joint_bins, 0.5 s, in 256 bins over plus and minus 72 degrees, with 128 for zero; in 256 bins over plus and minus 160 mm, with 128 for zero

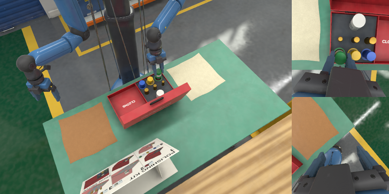R joints 36 -10 121 5 -101 -26, 354 -390 980, 20 -3 -98, -15 -99 0, 94. L joints -38 -47 128 -17 -69 58, 208 193 912, 33 9 -94, 28 -96 1, 33. Torso joints 821. Base. Camera 882 91 1843, -48 1 -88, 9 100 -4

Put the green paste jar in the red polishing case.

128 128 128 128 128 128 255 127 129 126 128 129 129 61 128 128 128 128
